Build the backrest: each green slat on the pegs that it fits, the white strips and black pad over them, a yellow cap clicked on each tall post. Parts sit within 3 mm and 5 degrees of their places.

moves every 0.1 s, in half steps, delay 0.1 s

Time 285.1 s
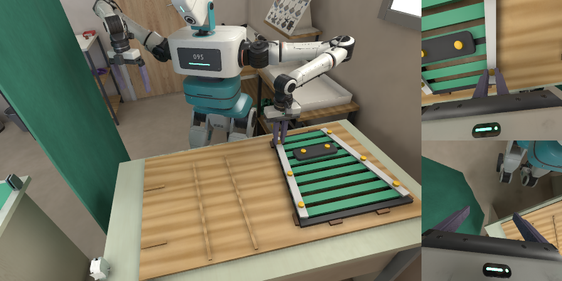C540 R404617490501600501592500461128e372546558 L554669442500600500401500487018e617591483

hold
hold
hold
L500500500500500500510
L500500500500500500509
hold
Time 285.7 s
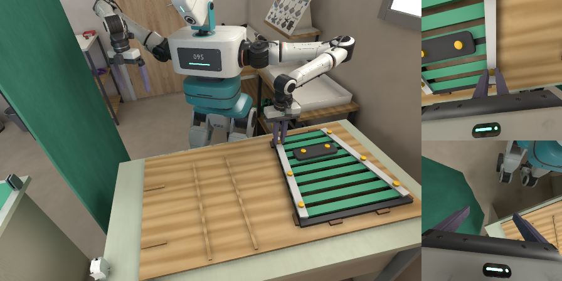C540 R403617490501600501592500461128e372546558 L554669442501600500401501487020e617591483

hold
L500492500
L500472500
L500448500499500502540
L500422500501500503540
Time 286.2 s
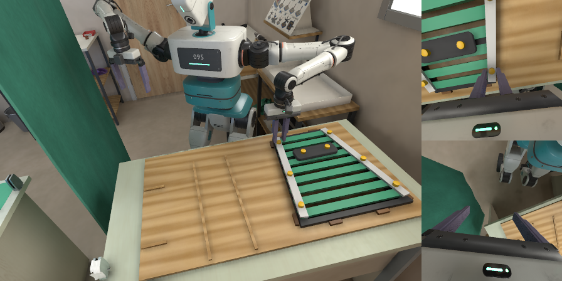C540 R404617490501600501592500461128e372546558 L554665442500600500401500487027e617591483

L500406500502500501540
L500402500501500498540
L500410500501500498525
L500430500
L500456500
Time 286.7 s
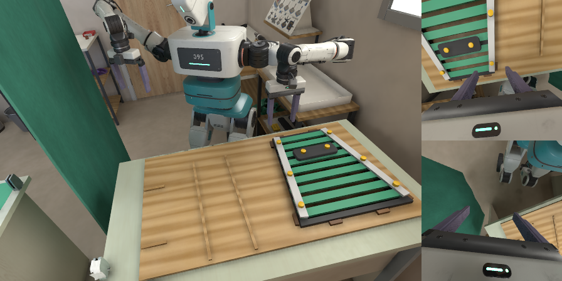C540 R403617490501600501592500461128e372546558 L554641442500600499401500487080e616592482

L501480498
hold
hold
hold
hold
